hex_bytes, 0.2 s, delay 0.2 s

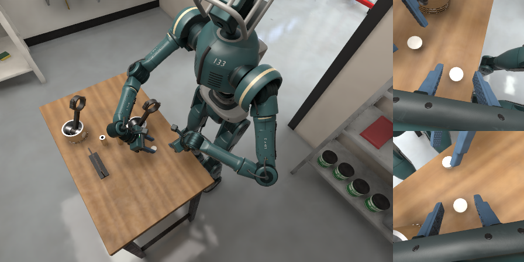R -143 969 533, 60 80 11, 19 0 -98, 56. L -29 969 559, -39 80 45, 75 -1 66, 55. Base. Camera 1876, 6 84 54, 100 -7 0

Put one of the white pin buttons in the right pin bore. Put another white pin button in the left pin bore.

7DA7FD85680080080094C7D97F984C80080080093F800800800
